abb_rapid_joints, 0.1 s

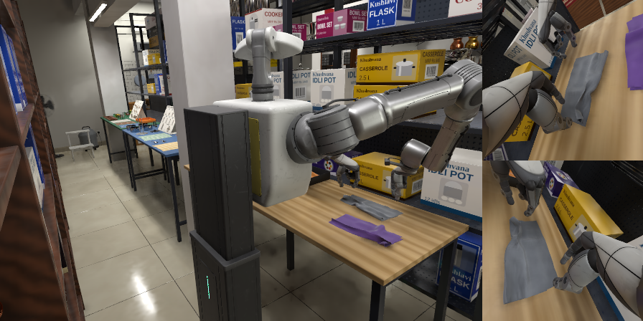R joints 101 43 -137 94 -24 -1 145, 639 -86 79, -8 1 -100, 73 68 -5, 19, tips 14 26 134, 17 76 135, 7 47 80, -11 43 71. L joints 73 56 -98 122 30 -47 59, 586 106 82, 9 13 -99, -70 72 3, 20, tips 14 -26 134, 16 -76 136, 7 -47 80, -11 -43 71. Torso joints 733. Base. Camera -484 -735 597, 50 82 -28, 84 -54 -6
T_ROB_R: MoveAbsJ [100.9,43.2,-136.8,93.7,-24.0,-0.5,145.3], vmax, fine, tool0;
T_ROB_R: g_MoveTo 19.3;
T_ROB_R: Set_thumb [14.5,25.8,134.5];
T_ROB_R: Set_index [16.6,75.8,135.3];
T_ROB_R: Set_middle [6.7,46.8,79.9];
T_ROB_R: Set_ring [-10.8,43.2,71.3];
T_ROB_L: MoveAbsJ [73.0,56.2,-98.2,121.9,30.5,-46.9,59.5], vmax, fine, tool0;
T_ROB_L: g_MoveTo 19.6;
T_ROB_L: Set_thumb [14.4,-25.6,134.3];
T_ROB_L: Set_index [16.2,-75.6,135.6];
T_ROB_L: Set_middle [6.6,-47.2,80.2];
T_ROB_L: Set_ring [-10.7,-43.3,71.0];
Set_torso [733.4];
Set_base [0.0,0.0,0.0];

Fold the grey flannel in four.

T_ROB_R: MoveAbsJ [103.5,40.5,-142.1,96.9,-20.0,-8.3,150.6], vmax, fine, tool0;
T_ROB_R: g_MoveTo 19.1;
T_ROB_R: Set_thumb [14.8,25.6,134.5];
T_ROB_R: Set_index [16.4,75.9,135.2];
T_ROB_R: Set_middle [6.6,46.8,79.6];
T_ROB_R: Set_ring [-10.8,43.6,70.7];
T_ROB_L: MoveAbsJ [69.8,55.2,-95.8,120.8,27.1,-50.8,66.9], vmax, fine, tool0;
T_ROB_L: g_MoveTo 19.8;
T_ROB_L: Set_thumb [14.7,-25.8,134.3];
T_ROB_L: Set_index [16.0,-75.4,135.5];
T_ROB_L: Set_middle [7.0,-47.2,80.3];
T_ROB_L: Set_ring [-10.7,-43.3,71.1];
Set_base [0.0,-0.1,0.0];
